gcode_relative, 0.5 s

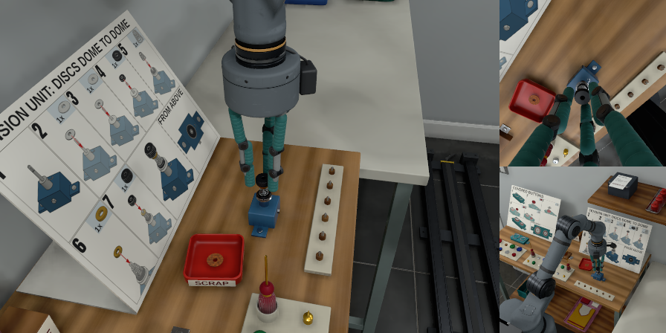R 610 -48 90, 0 0 -100, -12 -99 0, 28. Camera 493 448 529, 21 -74 -63, -97 -23 -4

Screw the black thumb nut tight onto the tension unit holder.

G91 G1 X-1.2 Y-0.1 Z16.4 A0.0 B0.0 C0.2 S77.0
